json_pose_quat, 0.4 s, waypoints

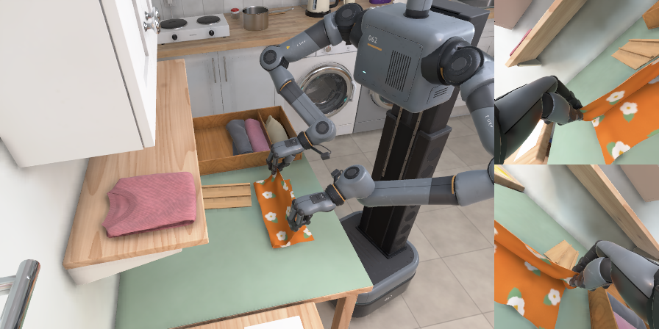R 467 -92 900, 32 -19 -93, 89 -28 37, 0, tips 15 39 125, 24 50 125, 6 48 125, -14 43 56. L 544 150 900, 37 -4 -93, -89 27 -36, 0, tips 16 -42 124, 24 -54 126, 6 -49 124, -14 -43 56. Base. Camera 956 689 1699, -34 -69 -64, -88 47 -5
{"right": {"position": [0.467, -0.092, 0.900], "rotation": [0.174, 0.797, 0.572, 0.079], "gripper": 0.000, "thumb": [0.015, 0.039, 0.125], "index": [0.024, 0.050, 0.125], "middle": [0.006, 0.048, 0.125], "ring": [-0.014, 0.043, 0.056]}, "left": {"position": [0.544, 0.150, 0.900], "rotation": [0.137, -0.589, 0.787, -0.128], "gripper": 0.000, "thumb": [0.016, -0.042, 0.124], "index": [0.024, -0.054, 0.126], "middle": [0.006, -0.049, 0.124], "ring": [-0.014, -0.043, 0.056]}, "base": [0.000, 0.000, 0.000]}

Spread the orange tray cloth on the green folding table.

{"right": {"position": [0.449, -0.088, 0.881], "rotation": [0.225, 0.787, 0.561, 0.123], "thumb": [0.018, 0.058, 0.118], "index": [0.023, 0.041, 0.122], "middle": [0.006, 0.041, 0.121], "ring": [-0.013, 0.043, 0.056]}, "left": {"position": [0.527, 0.154, 0.882], "rotation": [0.173, -0.579, 0.775, -0.187], "thumb": [0.019, -0.059, 0.119], "index": [0.023, -0.044, 0.123], "middle": [0.006, -0.044, 0.121], "ring": [-0.013, -0.042, 0.057]}}
